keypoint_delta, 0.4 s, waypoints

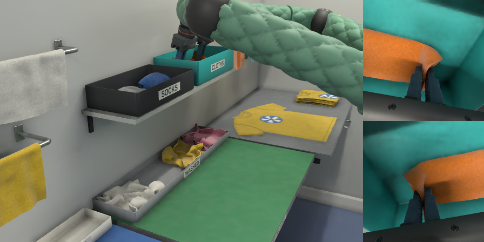R 70 297 1585, -24 96 16, -49 2 -87, 6. L -17 295 1424, -27 96 12, -48 -2 -88, 8. Base. Camera 684, 0 34 94, 100 1 0

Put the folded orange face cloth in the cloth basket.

R493514505497501496503501507 L492514504501500503496500495 B500500500
